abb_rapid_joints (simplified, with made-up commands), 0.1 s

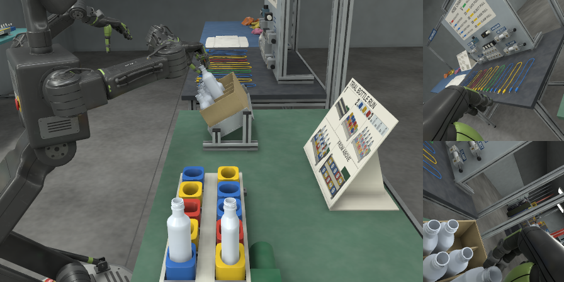R joints 97 -6 -86 73 36 -84 58, 599 114 262, 43 -25 -87, 88 30 35, 16, tips 15 31 124, 24 62 126, 6 62 125, -10 40 60, -21 39 54. L joints 108 95 -67 133 71 -89 52, 374 415 336, 30 10 -95, -89 -32 -31, 96, tips 15 12 123, 21 -106 124, 4 -106 125, -13 -107 122, -28 -104 102. Torso joints 354. Base. Camera -144 -1337 654, 43 81 -39, 88 -48 -2
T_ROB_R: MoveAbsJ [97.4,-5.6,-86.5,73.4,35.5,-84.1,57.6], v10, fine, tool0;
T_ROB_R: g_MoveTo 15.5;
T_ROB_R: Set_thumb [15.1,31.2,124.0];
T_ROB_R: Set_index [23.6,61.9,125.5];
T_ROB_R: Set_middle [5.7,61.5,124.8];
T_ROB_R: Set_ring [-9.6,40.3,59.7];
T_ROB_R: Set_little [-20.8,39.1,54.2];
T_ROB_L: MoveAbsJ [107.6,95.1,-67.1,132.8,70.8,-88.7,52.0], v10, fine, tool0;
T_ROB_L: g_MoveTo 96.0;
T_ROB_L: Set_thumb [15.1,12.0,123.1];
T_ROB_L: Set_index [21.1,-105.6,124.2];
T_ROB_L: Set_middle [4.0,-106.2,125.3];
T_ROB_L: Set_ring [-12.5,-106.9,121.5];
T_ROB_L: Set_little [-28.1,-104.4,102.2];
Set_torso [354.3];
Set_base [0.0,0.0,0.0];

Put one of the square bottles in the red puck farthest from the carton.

T_ROB_R: MoveAbsJ [104.0,-6.0,-86.2,75.3,42.0,-87.2,58.2], v400, fine, tool0;
T_ROB_R: g_MoveTo 0.7;
T_ROB_R: Set_thumb [17.1,47.8,118.9];
T_ROB_R: Set_index [21.9,52.9,122.4];
T_ROB_R: Set_middle [5.5,54.8,122.2];
T_ROB_R: Set_ring [-9.7,40.4,58.4];
T_ROB_R: Set_little [-20.6,39.1,52.8];
T_ROB_L: MoveAbsJ [107.7,94.8,-66.9,132.7,70.9,-89.0,52.0], v20, fine, tool0;
Set_torso [353.0];
Set_base [-0.1,-0.1,0.0];
